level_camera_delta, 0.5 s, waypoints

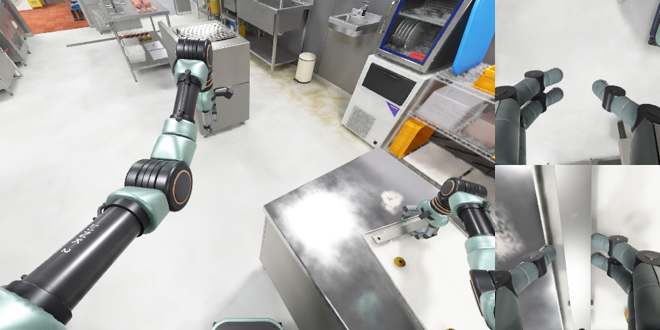R 606 725 323, 0 100 1, 29 1 -96, 36, tips 0 -32 145, 12 21 147, -12 22 147. L -124 430 559, 0 99 17, 2 17 -99, 30, tips 0 24 145, 12 -23 147, -12 -23 147. Base. Head 0 49. Camera 753, 0 76 65, 100 0 0

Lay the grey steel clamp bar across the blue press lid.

R500497500499500500471t500532488i500477492m500473491 L500500501500500500501t500500500i500500500m500500500 B500500500
